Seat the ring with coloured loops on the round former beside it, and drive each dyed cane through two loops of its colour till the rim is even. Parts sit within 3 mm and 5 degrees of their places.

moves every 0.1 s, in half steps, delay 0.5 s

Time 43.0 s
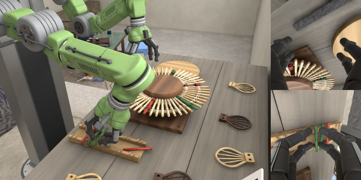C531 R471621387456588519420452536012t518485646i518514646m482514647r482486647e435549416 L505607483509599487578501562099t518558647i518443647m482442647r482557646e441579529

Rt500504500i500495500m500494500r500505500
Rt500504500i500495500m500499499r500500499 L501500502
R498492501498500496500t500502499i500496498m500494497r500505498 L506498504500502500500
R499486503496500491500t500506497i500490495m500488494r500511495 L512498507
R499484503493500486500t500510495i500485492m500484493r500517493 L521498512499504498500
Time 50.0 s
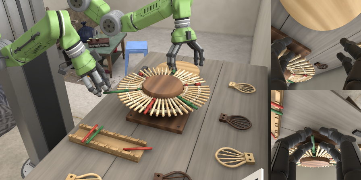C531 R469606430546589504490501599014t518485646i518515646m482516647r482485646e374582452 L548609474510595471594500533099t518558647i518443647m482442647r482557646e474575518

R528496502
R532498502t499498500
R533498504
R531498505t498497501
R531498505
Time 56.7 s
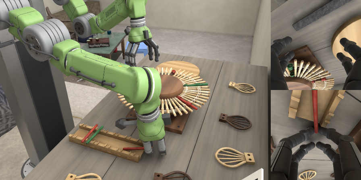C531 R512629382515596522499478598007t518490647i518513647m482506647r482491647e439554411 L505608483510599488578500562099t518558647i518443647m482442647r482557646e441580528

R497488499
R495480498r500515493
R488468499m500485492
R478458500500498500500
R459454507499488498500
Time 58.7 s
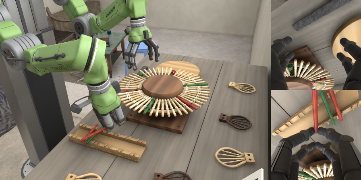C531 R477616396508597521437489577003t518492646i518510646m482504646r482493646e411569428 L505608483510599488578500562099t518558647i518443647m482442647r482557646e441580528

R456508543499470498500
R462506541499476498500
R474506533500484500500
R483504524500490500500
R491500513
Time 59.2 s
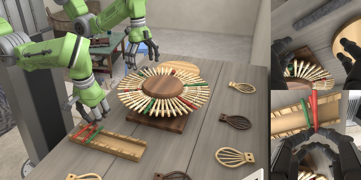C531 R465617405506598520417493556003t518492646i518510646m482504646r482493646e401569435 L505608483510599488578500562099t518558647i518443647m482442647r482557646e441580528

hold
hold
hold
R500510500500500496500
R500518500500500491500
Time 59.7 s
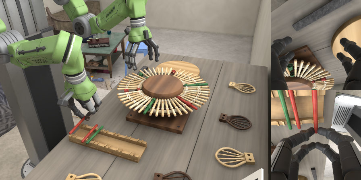C531 R457619414503598520409495541003t518492646i518510646m482504646r482493646e392570443 L505608483510599488578500562099t518558647i518443647m482442647r482557646e442580528

R497518499498500492500
R498516501
R498512501
R498506501t500508496i500489495m500488494r500511495
R498502501t500503499i500496499m500496499r500504499
Rt500499500i500501500m500501500r500499500
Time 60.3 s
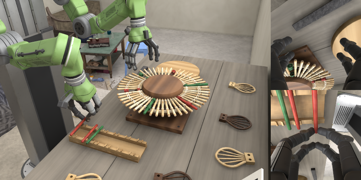C531 R457621413506598520409497541003t518492646i518510646m482504646r482493646e390572443 L505608483510599488578500562099t518558647i518443647m482442647r482557646e442580528

Rt500499500i500501500m500501500r500499500
Rt500498499i500502500m500502499r500498499
Rt500498500i500503500m500502500r500498500
Rt500495500i500506500m500507500r500494500
Ri500507500m500509500
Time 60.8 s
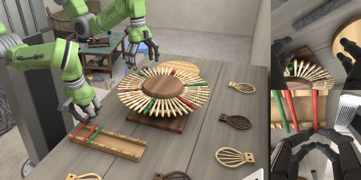C531 R457624413508598520409499541004t518491647i518511646m482505647r482492646e389573444 L505608483510599488578500562099t518558647i518443647m482442647r482557646e442580528

Ri500504500
Ri500500501r500497500
Ri500498500
R500488500i500498500
R499478498
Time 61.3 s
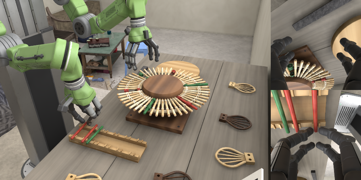C531 R457624413508598520409499541013t518486646i518516646m482510646r482488646e389573444 L505608483510599488578500562099t518558647i518443647m482442647r482557646e442580528

R493470490496500500500
R486468480491500500500
R478478464484500499500
R470492452479502499500
R469496450479500499500
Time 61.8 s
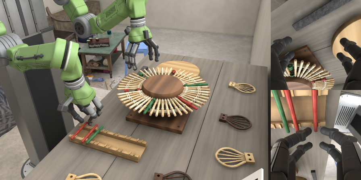C531 R457623413508598520409499541016t518485646i518517646m482515646r482484646e390573444 L505608483510599488578500562099t518558647i518443647m482442647r482557646e442580528

R474498455479500499500
R481500465484500499500
R484500477488500499500
R489498487
R496498497
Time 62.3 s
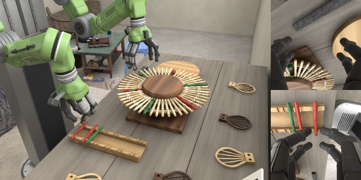C531 R452617404509599507409505541016t518485646i518516646m482515646r482484646e387571446 L505608483510599488578500562099t518558647i518443647m482442647r482557646e442580528

hold
hold
R501508502498502501500
R503518501
R503530501
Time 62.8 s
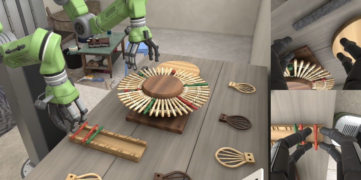C531 R448617396510599496409510540016t518485646i518516646m482515646r482484646e385572447 L505608483510599488578500562099t518558647i518443647m482442647r482557646e442580528

R502536499
R500530500
R500518500
hold
hold
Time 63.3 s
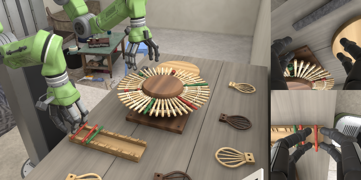C531 R449619396509599496409510541016t518485646i518516646m482515646r482484646e385573447 L505608483510599488578500562099t518558647i518443647m482442647r482557646e442580528

hold
Rt500504500i500496500m500496500r500504500
hold
Rt500504500i500496500m500496500r500504500
Rt500504500i500496500m500496500r500504500
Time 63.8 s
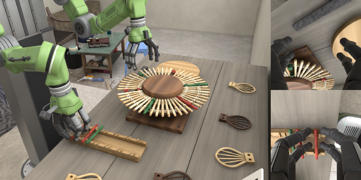C531 R449626396509599496409510541016t518485646i518516646m482515646r482484646e385575447 L505608483510599488578500562099t518558647i518443647m482442647r482557646e442580528

Rt500504500i500496500m500496500r500504500
Rt500502500i500495500m500501500r500504500
Rt500499500i500499500m500501500r500505500
Rt500504498i500495498m500494498r500504498
Rt500508496i500490495m500487495r500508496
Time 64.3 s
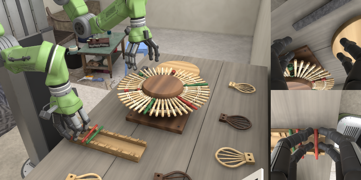C531 R449626396509599496409510541007t518489646i518512646m482512646r482488646e385575447 L505608483510599488578500562099t518558647i518443647m482442647r482557646e442580528

Rt500512495i500484492m500482492r500513493
R499494503r500514493 L504498503498502501500
R497482504 L512498507
R498470510500504500500 L524498513497504499500
R502462517500512500500 L535498517496508497500
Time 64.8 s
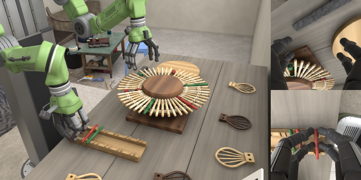C531 R449626396509599496409510541004t518491646i518511647m482511647r482491646e385575447 L505608483510599488578500562099t518558647i518443647m482442647r482557646e442580528

R506460522503520501500 L544498518496510497500
R509464529505530502500 L552498519496510497500
R511470532505536502500 L556498515496510495500
R514474533504536503500 L558500510496510495500
R514480533505536502500 L558500505496510495500
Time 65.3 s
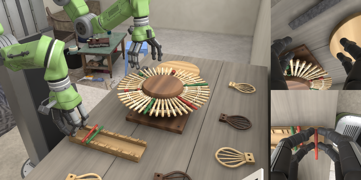C531 R449621397509599495410510543002t518491646i518510646m482510646r482491646e384574447 L509608484510599486580501560099t518558647i518443647m482442647r482557646e443580528

R513482531505538502500 L559498503496510495500
R513486531504538503500 L557500499494512496500
R514488533504536503500 L557500495493512495500
R514490533504536503500 L557500488495512494500
R514490533504536503500 L554500483496514495500
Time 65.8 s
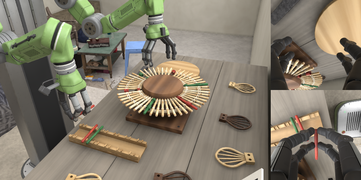C531 R453612406506600496429507571002t518491646i518510646m482510646r482491646e386572447 L526608488510598480586501551099t518558647i518443647m482442647r482557646e455579525

R515492535504536503500 L551500477495514498500
R516492537503536501500 L545502469494512496500
R516492537503534501500 L529502464496510495500
R512494534503530501500 L504502462
R509496529503522501500 L491500469
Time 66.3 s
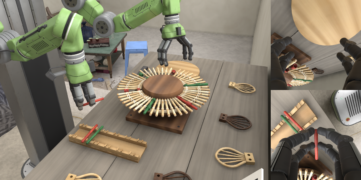C531 R457609415502600498459503591002t518491646i518510646m482510646r482491646e389571446 L543608485510596474592501540099t518558647i518443647m482442647r482557646e468577522

R507498523501516502500 L487498477
R504498513501510502500 L489498487
R501498506 L496500495
hold
hold
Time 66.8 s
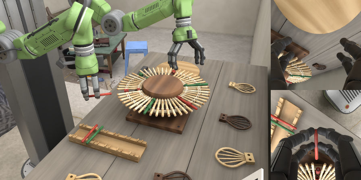C531 R461608424500600499487501599002t518491646i518510646m482510646r482491646e392571446 L549609476510595471594501533099t518558647i518443647m482442647r482557646e474575518

hold
hold
hold
R497500499
L497496499
hold
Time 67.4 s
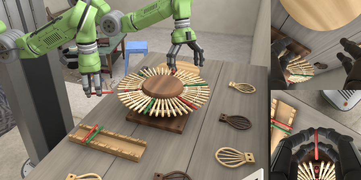C531 R462608426500600499491500600002t518491646i518510646m482510646r482491646e393571446 L548609474510595471594500533099t518558647i518443647m482442647r482557646e474576518

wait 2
R512500501t500513494i500481491m500481491r500518491
R526500503501498497500t500514493i500480490m500480490r500519490e524494495
R535498503m500479490e528488493 L498500501
R535498503
R529498504
R523498502
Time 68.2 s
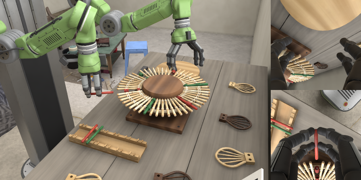C531 R462608426500600499491500600002t518491646i518510646m482510646r482491646e393571446 L548609474510595471594500533099t518558647i518443647m482442647r482557646e474576518

R521498503
R520498504
R517498503
R516498501
hold
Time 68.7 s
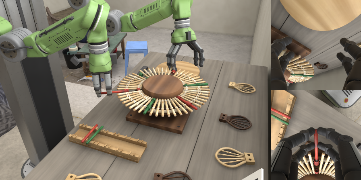C531 R472608427500600500490500600002t518492646i518510646m482510646r482491646e401569445 L548609474510595471594501533099t518558647i518443647m482442647r482557646e473575518

hold
hold
hold
R501498502t500507497i500489496m500489496r500510496
R498498501t501500500i500499500m500499500r500501500
